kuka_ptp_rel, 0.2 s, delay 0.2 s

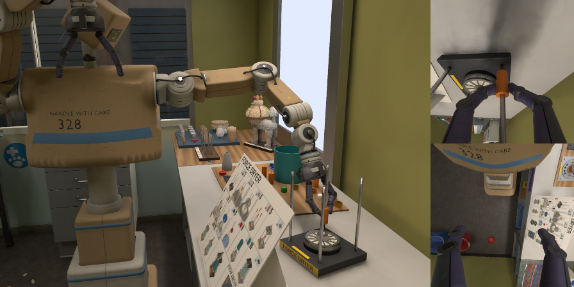R joints 153 -18 -128 48 47 106 -171, 281 46 522, 0 0 -100, 0 100 0, 126, tips 0 -74 146, 0 74 147. L joints 42 101 -75 90 -30 4 12, 310 684 95, 45 13 -88, -28 96 -1, 15, tips 0 16 145, 0 -15 146. Torso joints 529. Base. Camera 1251 202 576, -95 16 -26, 17 99 -2

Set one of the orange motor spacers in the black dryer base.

L: PTP_REL {A1 -0.47, A2 -0.62, A3 -0.73, A4 -0.42, A5 1.20, A6 -0.18, A7 0.08}
L: GRIP(0.2)
